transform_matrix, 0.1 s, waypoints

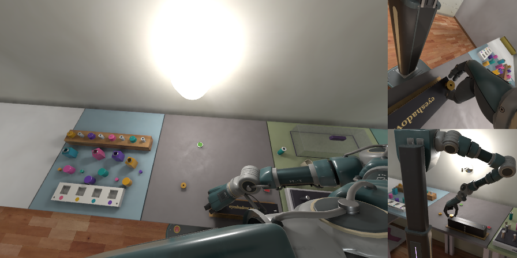R 178 -125 90, -1 0 -100, -24 97 0, 34, tips 15 22 125, 24 71 126, 6 71 125, -10 40 62, -22 40 55. Base. Camera 119 -17 823, 52 -9 -85, -17 -99 0
matrix: -0.971 -0.238 -0.012 0.178 -0.238 0.971 -0.001 -0.125 0.011 0.002 -1.000 0.090; gripper: 0.034; thumb: 0.015 0.022 0.125; index: 0.024 0.071 0.126; middle: 0.006 0.071 0.125; ring: -0.010 0.040 0.062; little: -0.022 0.040 0.055
base: 0.000 0.000 0.000

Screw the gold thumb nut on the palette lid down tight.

matrix: -0.944 -0.330 -0.012 0.178 -0.330 0.944 -0.001 -0.124 0.012 0.003 -1.000 0.089; gripper: 0.033; ring: -0.010 0.040 0.065; little: -0.022 0.040 0.056
base: -0.001 0.000 0.000
